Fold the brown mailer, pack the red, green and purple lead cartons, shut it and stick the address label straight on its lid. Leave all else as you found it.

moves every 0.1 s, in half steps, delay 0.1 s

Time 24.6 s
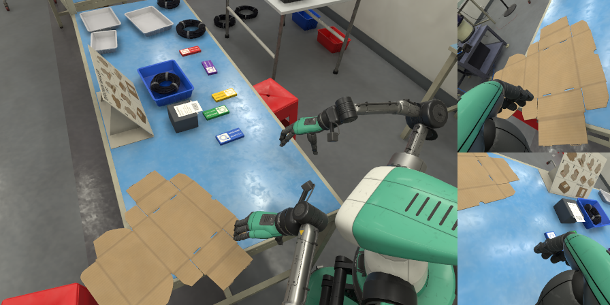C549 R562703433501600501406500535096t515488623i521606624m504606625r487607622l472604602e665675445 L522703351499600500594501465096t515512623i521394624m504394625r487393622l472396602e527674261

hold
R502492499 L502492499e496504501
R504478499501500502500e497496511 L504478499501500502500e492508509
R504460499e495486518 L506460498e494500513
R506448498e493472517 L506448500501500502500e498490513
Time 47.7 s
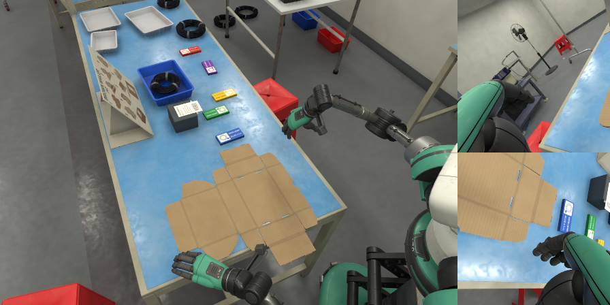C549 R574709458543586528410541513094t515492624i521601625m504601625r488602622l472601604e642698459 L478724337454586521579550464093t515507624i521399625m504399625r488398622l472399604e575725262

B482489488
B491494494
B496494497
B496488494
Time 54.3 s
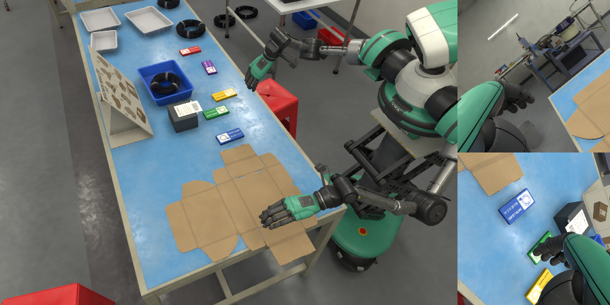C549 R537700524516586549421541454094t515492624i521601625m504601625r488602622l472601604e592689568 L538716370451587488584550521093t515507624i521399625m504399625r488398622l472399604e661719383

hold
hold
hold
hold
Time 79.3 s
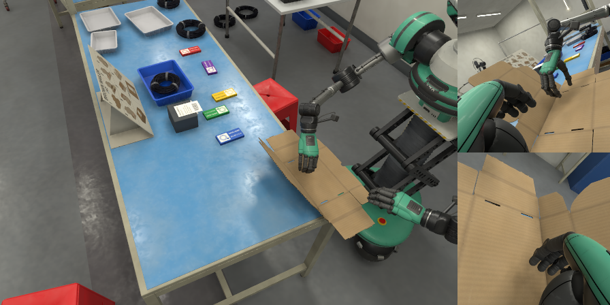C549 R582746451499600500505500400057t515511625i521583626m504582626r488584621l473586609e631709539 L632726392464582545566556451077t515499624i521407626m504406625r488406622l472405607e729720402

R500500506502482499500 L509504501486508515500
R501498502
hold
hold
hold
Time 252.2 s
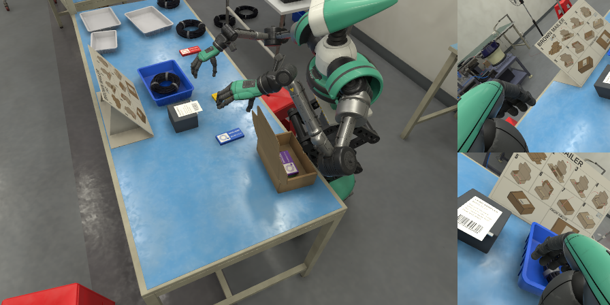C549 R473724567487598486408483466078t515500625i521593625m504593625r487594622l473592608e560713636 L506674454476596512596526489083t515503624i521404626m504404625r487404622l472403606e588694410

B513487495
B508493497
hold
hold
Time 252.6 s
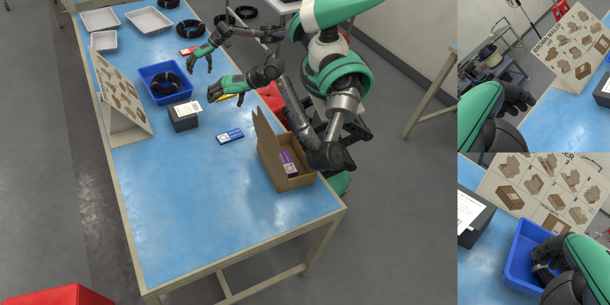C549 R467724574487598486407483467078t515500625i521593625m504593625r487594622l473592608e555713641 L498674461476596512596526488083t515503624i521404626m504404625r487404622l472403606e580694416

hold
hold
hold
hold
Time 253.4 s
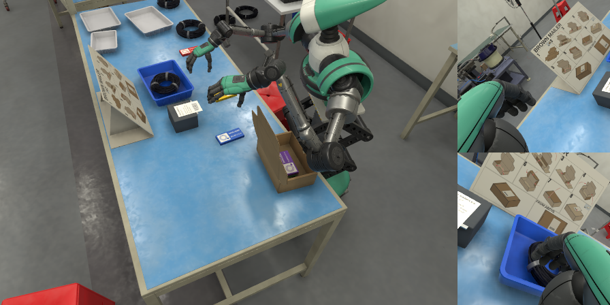C549 R466723578486598487405483474078t515500625i521593625m504593625r487594622l473592608e556712642 L498674461476596512596526488083t515503624i521404626m504404625r487404622l472403606e580694416

R480508586500536494500
R480506586503536495500
R480506586503538495500
R481506584501538496500
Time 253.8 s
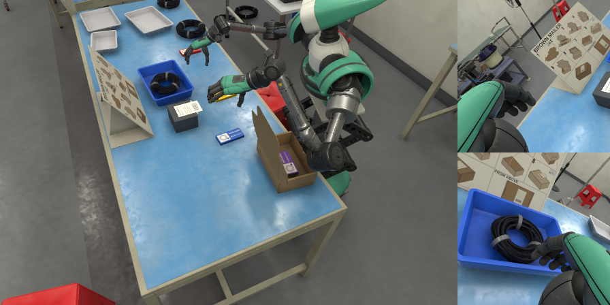C549 R462725596487599491401487499078t515500625i521593625m504593625r487594622l473592608e559710646 L498674461476596512596526488083t515503624i521404626m504404625r487404622l472403606e580694416

R479506585500536494500
R479506585502536493500
R479504585503536495500
R479504585503538495500
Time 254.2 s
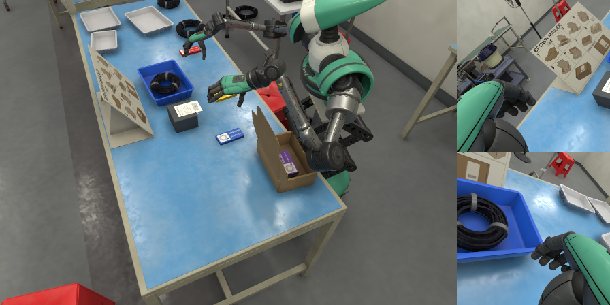C549 R458726614490599494404492526078t515500625i521593625m504593625r487594622l473592608e559708647 L498674461476596512596526488083t515503624i521404626m504404625r487404622l472403606e580694416

R479506585503538495500
R481506584501536496500
R481506584501536496500
R479506585503536495500
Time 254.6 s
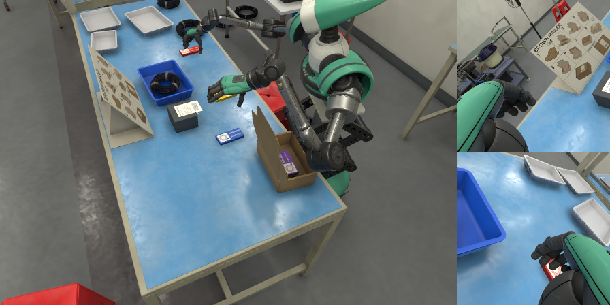C549 R454728632492600496414495550078t515500625i521593625m504593625r487594622l473592608e557707646 L498674461476596512596526488083t515503624i521404626m504404625r487404622l472403606e580694416

R478506583502536493500
R478506583502536493500
R479506585503538495500
R477506583503538495500
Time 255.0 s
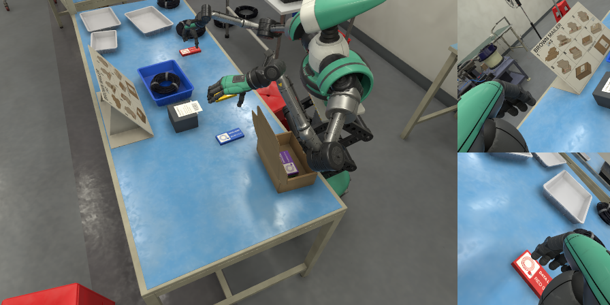C549 R449729650496600498430498571078t515500625i521593625m504593625r487594622l473592608e551706643 L498674461476596512596526488083t515503624i521404626m504404625r487404622l472403606e580694416

R477506585503536495500
R478506583503536495500
R481506578503534495500
R486502549501522497500
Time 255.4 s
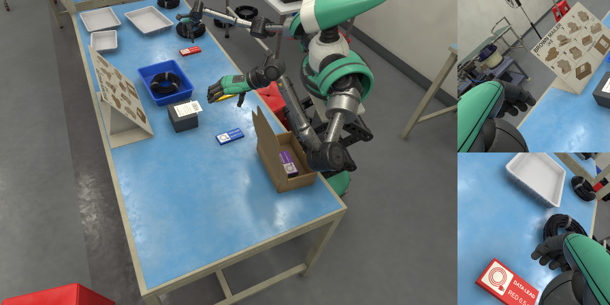C549 R445730668500600499451501587078t515500625i521593625m504593625r487594622l473592608e542701637 L498674461476596512596526488083t515503624i521404626m504404625r487404622l472403606e580694416

hold
hold
R500498500503500501500
R500506500t500502500i500498500m500498500r500498500l499501500
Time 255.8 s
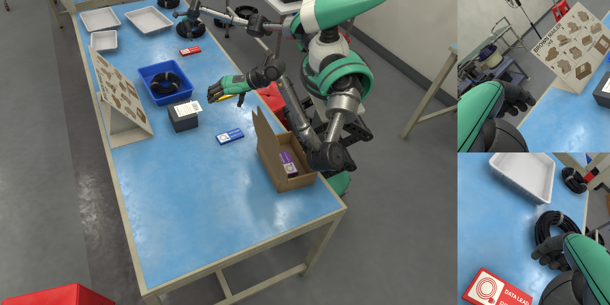C549 R444730672500600499457501590078t515500625i521593625m504593625r487594622l473592608e537697633 L498674461476596512596526488083t515503624i521404626m504404625r487404622l472403606e580694416

R500538494i500499500m500499500
R499574490500498500500t500508500i500496500m500498500r500496500l499500500
R499590492t500503500m500497500l500499500
R501588496t500503500m500498500
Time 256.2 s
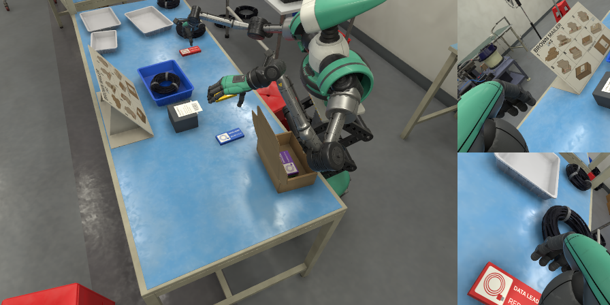C549 R444741671500600500456500590071t515505625i521591625m504591625r487591622l472592608e538700633 L498674461476596512596526488083t515503624i521404626m504404625r487404622l472403606e580694416

R501574497t500509500i500494500m500495500
R501558497t500502500i500499500m500499500
R500532500t499498500l500498501
hold
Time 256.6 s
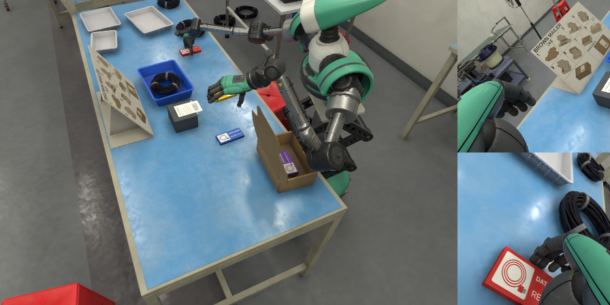C549 R443754671500600500456500590062t516510625i521586625m504587625r487590622l473591608e538705630 L498673461476596512596526488083t515503624i521404626m504404625r487404622l472403606e580694416

Rt500505500i500495500m500494500r500495500l500492501
Rt500510500i500488500m499489501r500489500l500488500
R502510499m500488501r500488500l500490500
Rt500510500i500495500m500495500r500494500l500498499
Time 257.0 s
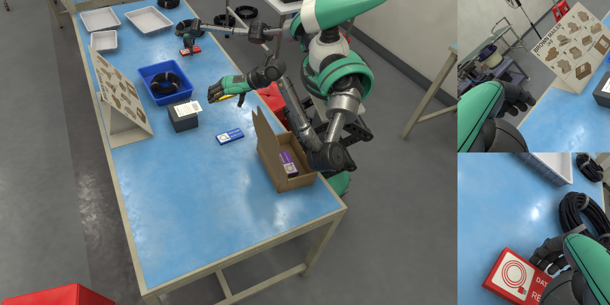C549 R443754671499600500456499590054t515512625i521581626m504581625r487582622l473580610e538705630 L498674461476596512596526488083t515503624i521404626m504404625r487404622l472403606e580694416

Rt500499500m500500499r500494500l500498500
Rt500506499i500497499m500498499r500499500
Rt500512498i500493499m500496499r500498500
Rt500517498i500491499
hold
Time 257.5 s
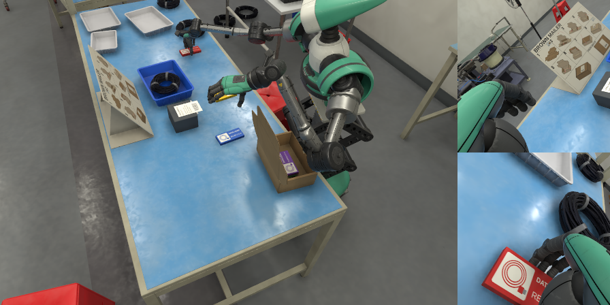C549 R443754671499600500456500590051t515513624i521579625m504579625r487579622l473577609e538705630 L498674461476596512596526488083t515503624i521404626m504404625r487404622l472403606e580694416

Rt500518498i500489499m500494500r500497499l500497500
hold
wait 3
R502486499e503492510
R500462500
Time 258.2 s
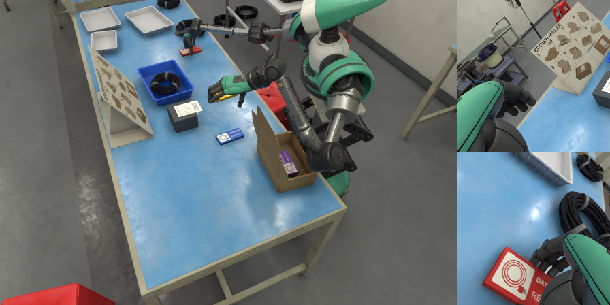C549 R443754671499600500456499590050t515513625i521578625m504578625r487578621l473574609e539705630 L498673461476596512596526488083t515503624i521404626m504404625r487404622l472403606e580694416

R499440503
R500440500
R502460499
hold
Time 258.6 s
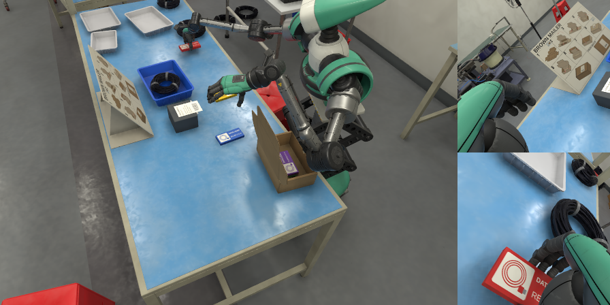C549 R443745671500600500456500590050t515513625i521578625m504578625r487578621l473574609e539702633 L498673461476596512596526488083t515503624i521404626m504404625r487404622l472403606e580694416

R500498500
hold
hold
hold
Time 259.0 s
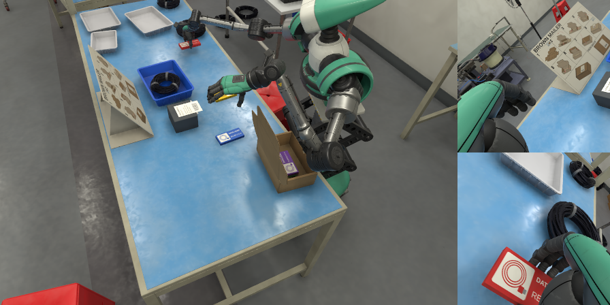C549 R444743671500600500456500590050t515513625i521578625m504578625r487578621l473574609e539701633 L498674461476596512596526488083t515503624i521404626m504404625r487404622l472403606e580694416

B499501500
R500500500 B494505502
B487511505
B481517508
B475523509
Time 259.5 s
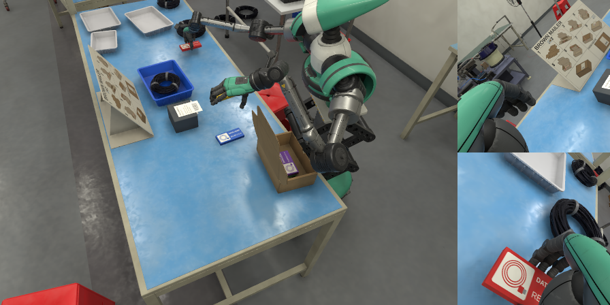C549 R446744667501600500456501590050t515513625i521578625m504578625r487578621l473574609e541701631 L502674458476596512596525489083t515503624i521404626m504404625r487404622l472403606e583694414

Rt499518497i499490499m500494498r501498500 B469528511
B463532513
B460535516
B457538516
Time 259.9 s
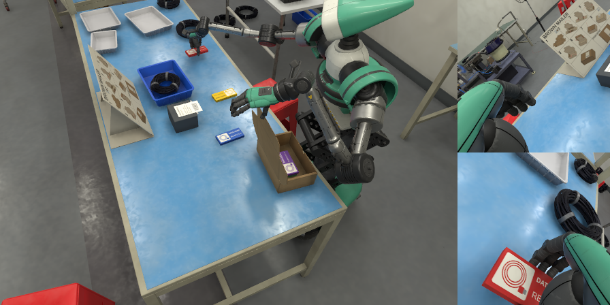C549 R457743651500600500453500588049t515513624i521578625m504578625r488578622l473574609e552701619 L520674443475596511596525492083t515503624i521404626m504404625r487404622l472403606e601694403

B454539517
B453540517
B454540518
B455540517
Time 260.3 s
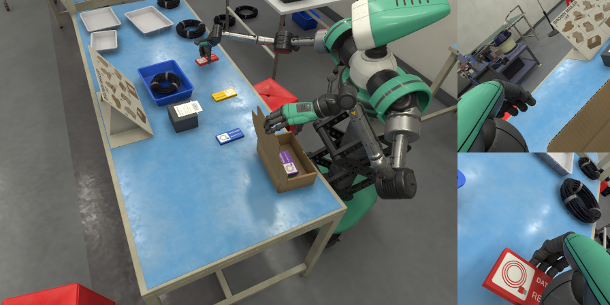C549 R473743629500600500448500586049t515513624i521578625m504578625r488578622l473574609e568701602 L546673425475596510597526497083t515503624i521404626m504404625r487404622l472403606e628694389

B457537516
B461534514
B465530513
B470526511
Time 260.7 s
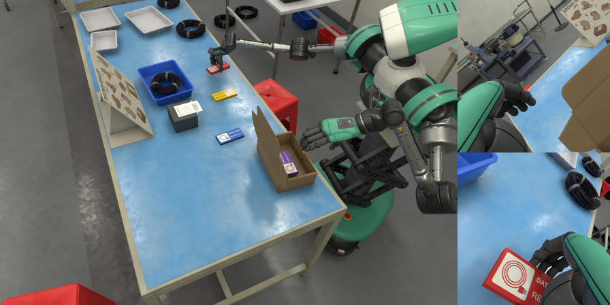C549 R488743610500600500444500583049t515513624i521578625m504578625r488578622l473574609e585701587 L571673409474596509597526501083t515503624i521404626m504404625r487404622l472403606e655694377

B476521509
B483516506
B490510504
hold
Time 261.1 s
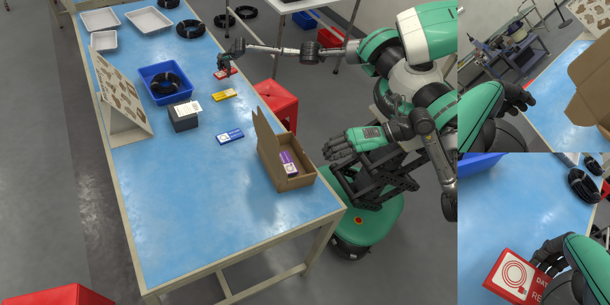C549 R497742600500600500443500582049t515513624i521578625m504578625r488578622l473574609e596701578 L584673401474596508596526503083t515503624i521404626m504404625r487404622l472403606e671694370

Rt501518498r500498500
hold
hold
hold
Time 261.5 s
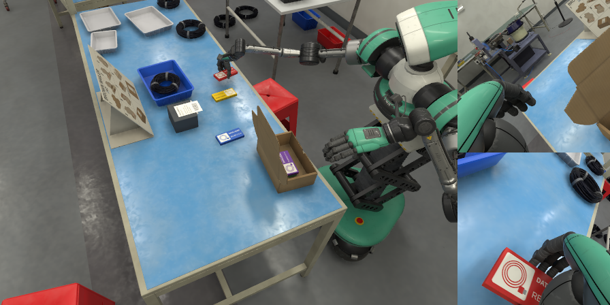C549 R496743600500600500442500582049t515513625i521578625m504578625r488578622l473574609e597701577 L584674401474596508597526503083t515503624i521404626m504404625r487404622l472403606e672695370

hold
hold
hold
hold
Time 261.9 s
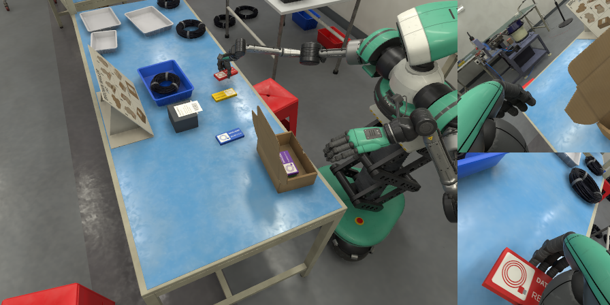C549 R496743599500600500442500582049t515513625i521578625m504578625r488578622l473574609e597701577 L584674401474596508597526503083t515503624i521404626m504404625r487404622l472403606e672694370

hold
R520488458500490500500
R541480417500478500500
R553478397500474500500
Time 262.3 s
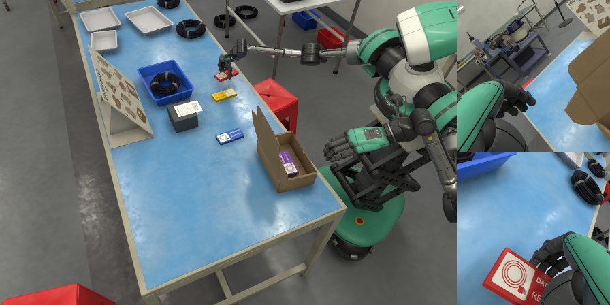C549 R499742594500600500439500579049t515513625i521578625m504578625r488578622l473574609e598703579 L584674401474596508597526503083t515503624i521404626m504404625r487404622l472403606e672694370

R553476397500474500500
R552476395497472499500
R552476395497472499500e518510515
R550476395499474498500e511506509
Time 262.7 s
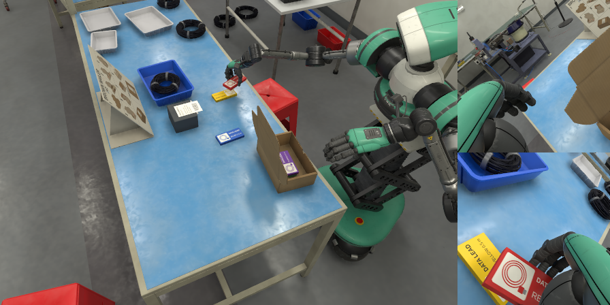C549 R509737572499600500424499565049t515513625i521578625m504578625r488578622l473574609e606709585 L584674401474596508597526503083t515503624i521404626m504404625r487404622l472403606e672694370

R550476395499474498500
R551478393497472497500
R551478393497472499500
R551480393499472498500
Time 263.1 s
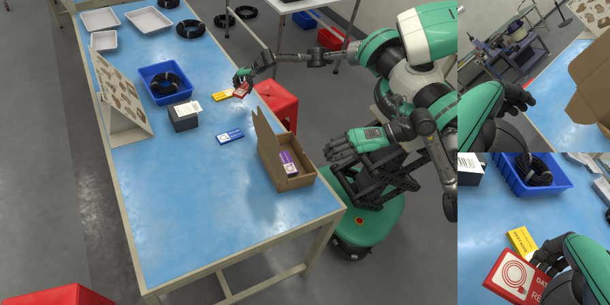C549 R520732551500600500413500550049t515513625i521578625m504578625r488578622l473574609e608711586 L584674401474596508597526503083t515503624i521404626m504404625r487404622l472403606e672694370

R551484393499472498500
R551486393499472498500
R551490393499472498500
R551492393500474500500e484510465
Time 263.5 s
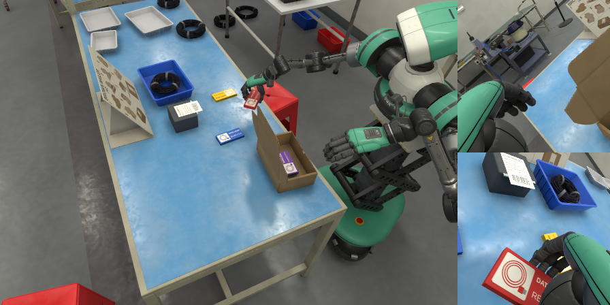C549 R530729528500600500405500532049t515513625i521578625m504578625r488578622l473574609e606715581 L584674401474596508597526503083t515503624i521404626m504404625r487404622l472403606e672694370

R551496393500474500500
R552498395497472499500
R552502395497472499500
R552502395500472500500
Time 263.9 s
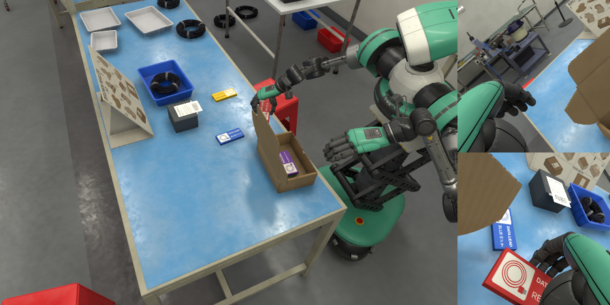C549 R541729506500600500401500513049t515513625i521578625m504578625r488578622l473574609e603717572 L584674401474596508597526503083t515503624i521404626m504404625r487404622l472403606e672694370

R551504393500472500500
R551506393499472498500
R552506395497474499500e489504440
R552504395498474501500
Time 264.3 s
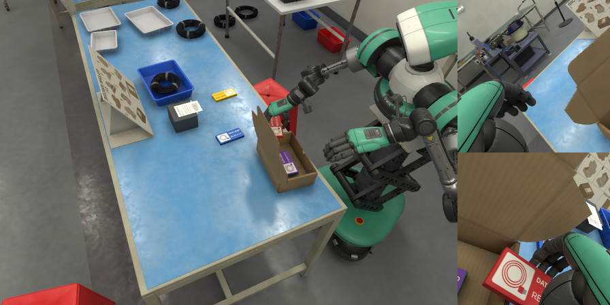C549 R551730484500600500400500493049t515513625i521578625m504578625r488578622l473574609e600720560 L584674401474596508597526503083t515503624i521404626m504404625r487404622l472403606e672694370

R552504395498472501500
R552506395500472500500
R548506402500474500500
R530502438
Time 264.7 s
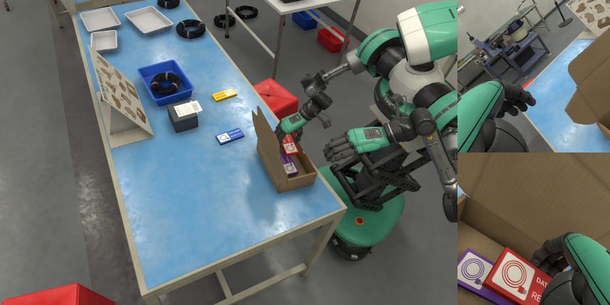C549 R562732462500600501403500474049t515513625i521578625m504578625r488578622l473574609e599720546 L584674401474596508597526503083t515503624i521404626m504404625r487404622l472403606e672694370

R512500477498494501500
hold
hold
hold
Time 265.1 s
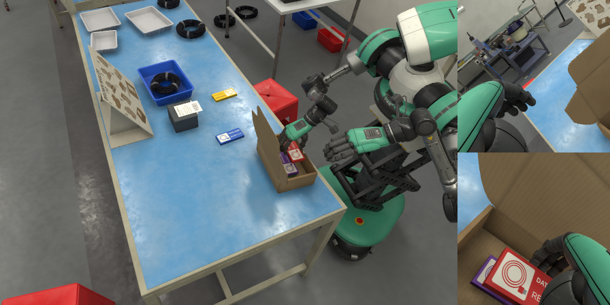C549 R565732457500600500405500469049t515513625i521578625m504578625r488578622l473574609e599721541 L584674401474596508597526503083t515503624i521404626m504404625r487404622l472403606e672694370

hold
R487520492
R477540487
R482556489
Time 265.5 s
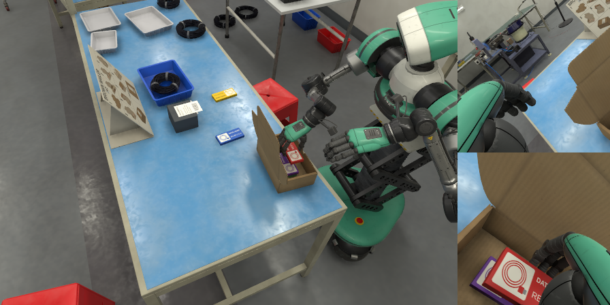C549 R564733456500600500405500469049t515513625i521578625m504578625r488578622l473574609e599721541 L584674401474596508597526503083t515503624i521404626m504404625r487404622l472403606e672694370

R494556496e509512510
R500548500
R500534500t500514498i500493499m501495499r499498500
R500520500t500505500i500497500m500498500r500499500
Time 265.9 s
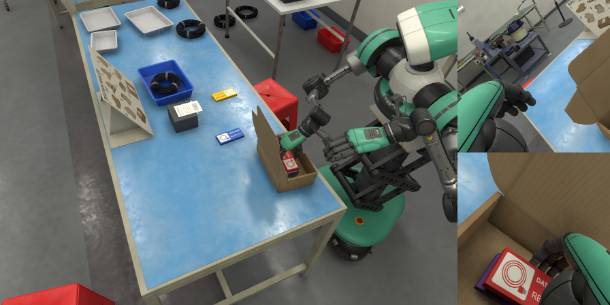C549 R561745455500600500405500469049t515513625i521578625m504578625r488578622l473574609e601723542 L584674401474596508597526503083t515503624i521404626m504404625r487404622l472403606e672694370

Rt500499500i500501500m500501500r500501500l500501500
Rt500499500r501502500l500502500
Rt500499500i500502500m500502500r500503500l500503500
Rt500498500i500503500m500503500r500503500l500503500
Rt500495500i500506500m500506500r500506500l500507500
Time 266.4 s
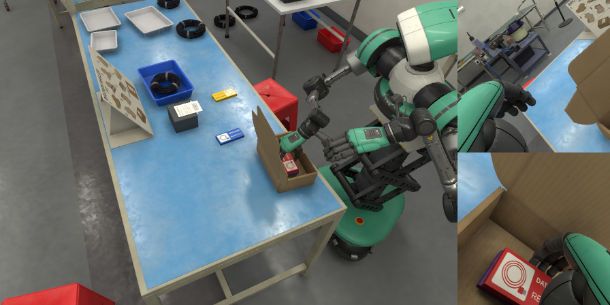C549 R561747455500600500405500469054t515511625i521580626m504580625r488581622l473576609e602724542 L584674401474596508597526503083t515503624i521404626m504404625r487404622l472403606e672694370

Rt500493500i500508500m500508500r500508500l500511500
Rt500495500l500510500
hold
Rl500502500
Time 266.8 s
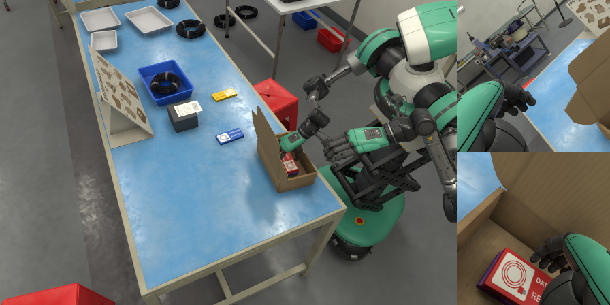C549 R561747455500600500405500469068t515504625i521588626m504588625r488588622l473588609e602724542 L584674401474596508597526503083t515503624i521404626m504404625r487404622l472403606e672694370

Rt500501500l500502499
hold
hold
hold
hold
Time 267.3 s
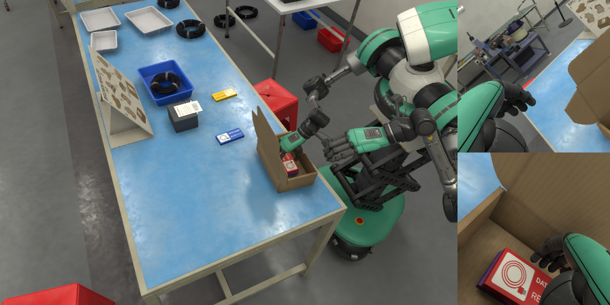C549 R561747455500600500405500469068t515505625i521588626m504588625r488589622l474587610e602724542 L584674401474596508597526503083t515503624i521404626m504404625r487404622l472403606e672694370

R507470502l499504499 L510534511499502498500t500494500i500504500m500505500r500505500l500503501
R509440503 L519566525501504496500t500488500i500510500m500511500r500511500l500508503
R511424503 L525584532500506494500t500488500i500511500m500512500r500511500l500508503
R512428511t500501500i500498500m500497500r500498500l499498500 L524582530500506494500t500488500i500510500m500512500r500511500l500510502
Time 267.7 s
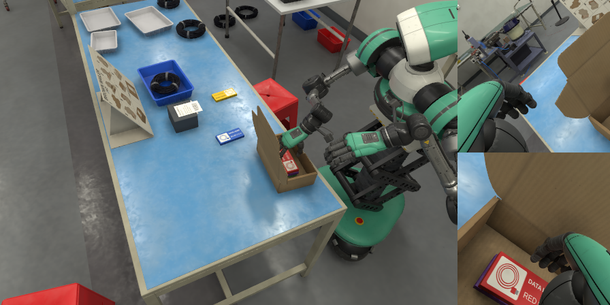C549 R562739455500600500405500469068t515505625i521588626m504588625r488589622l473590609e601723541 L586682404476597509597524502068t515495624i521411626m504411625r487411622l472408608e677697370

R508438544496492501500t500506500i500493500m500492500r500492500l500492501 L524584530500506494500t500489500i500511500m500512500r500512500l500512500
R503448581493486504500t500510500i500489500m500488500r500488500l500488500e496494583 L523582531500506494500t500489500i500511500m500512500r500512500l500511500
R499454606491482505500t500510500i500489500m500493500r500489500l500496500 L523582532500506494500t500491500i500512500m500512500r500512500l500510500
R500456609491480505500t500508500i500495500m500495500r500495500l500497500 L523576531500506494500t500491500i500513500m500512500r500513500l500512500
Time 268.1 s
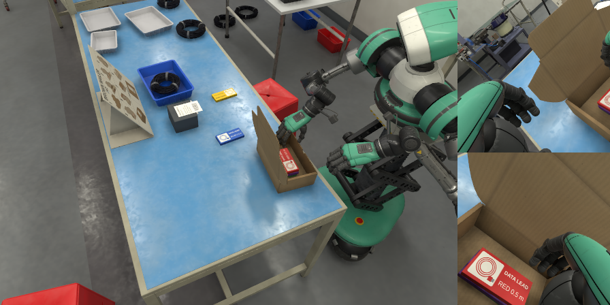C549 R564727466497600496407496463052t515512625i521580626m504579625r488579622l473580609e599720548 L591700410480598509598520498041t515481624i521425626m504426625r487426622l472422609e687702370

R501456607492480507500t500502500i500497500m500497500r500498500l500498500 L514548518t500491500i500514500m500512500r500513500l500511500
R500454605492480507500t500503500 L506518506t500490500i500507500m500506500r500506500l500510500
R499454606491480505500t500503499i500497499 Lt500496500m500501499r500504500l500506500
R497456608491480505500t500502500i500499500 Lt501492498i500507498m500504499
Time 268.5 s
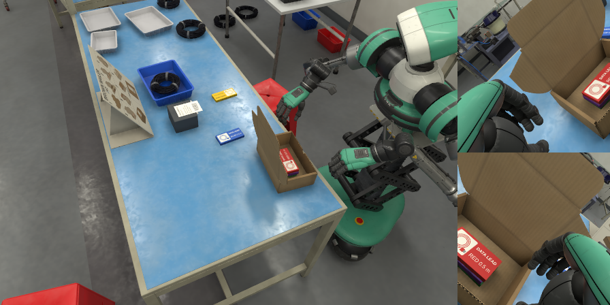C549 R564717487493599489414489451043t515517625i521575626m504575625r488576622l473578609e604719572 L594709413483598510598518496017t515470624i521438626m504438626r487438622l472436610e693705371

R499456608491480505500 Lt500499500i500503500m500502500
R501458601493482504500i500501500 Lt500498499i500502499m501500500
R499472563497488503500 Lt501487496i499506498m500502499
R499490523498496501500 Lt500500501i500499500m500501500
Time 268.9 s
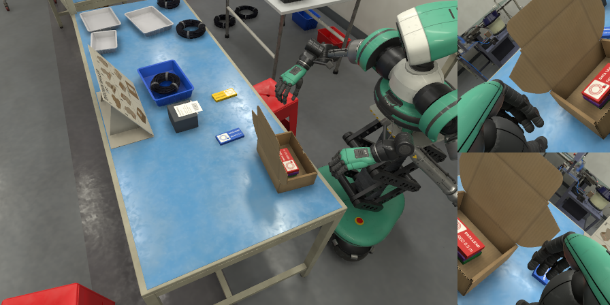C549 R564710506492598483421483441041t515519625i521574625m504575625r488576622l473578609e617712594 L594709414483598510598518495012t515468624i521442625m504440625r487440622l472438609e693705371

Lt500498500i500501500
Lt501493498i500504499m500503499
Lt500502501i500498501m500499501
Li500496501
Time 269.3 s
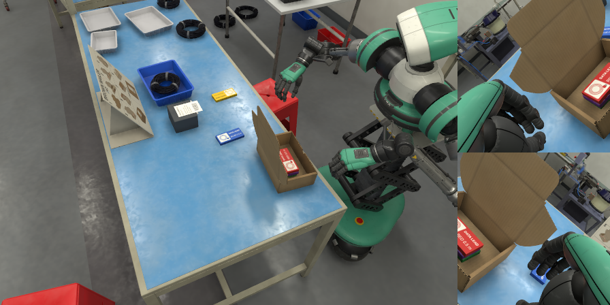C549 R564708509492598482422483440041t515519625i521575625m504575625r488576622l473578609e619711597 L594709413483598510598518496000t516459622i521446624m504442624r487440622l472438609e693705371

R501498502 Lt499507502m500498501
hold
hold
hold
R480504498491512499500 L490516520508506504500t500498500i500503500m500503500r500504500l500504500
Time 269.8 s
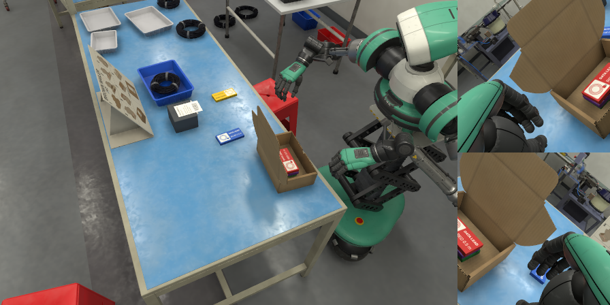C549 R564708509492598482422483440041t515519625i521575625m504575625r488576622l473578609e619710597 L594709414483598510598518495010t515466624i521440625m504441625r487440622l472438609e693704371

R461510496482524495500 L481532540515512506500t500496500i500505500m500505500r500506500l500506500
R451514493477530493500 L476542548517514507500t500496500i500505500m500505500r500506500l500506500
R451512493477532495500 L474540548518514509500t500496500i500505500m500506500r500506499l500506500
R454512494477532495500 L476540548518514509500t500496500i500505500m500505500
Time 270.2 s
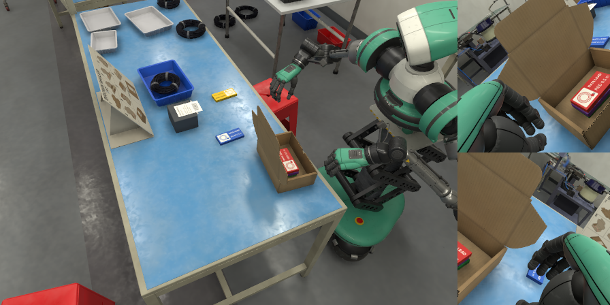C549 R557710508492596473414479453041t515519625i521575625m504575625r488576622l473578609e619714595 L591714420481596518597521490003t515463624i521445625m504445626r487445622l472443610e692710374

R454512494475532495500 L476540548516512510500t500496500
R453512492475532495500 L472536549509510508500m500501499r500501500
R453512492477530495500 L466532551t500492498i500506498m500502499
R453512492477530495500 L460524553496500501500t502482492i499511495m500505497
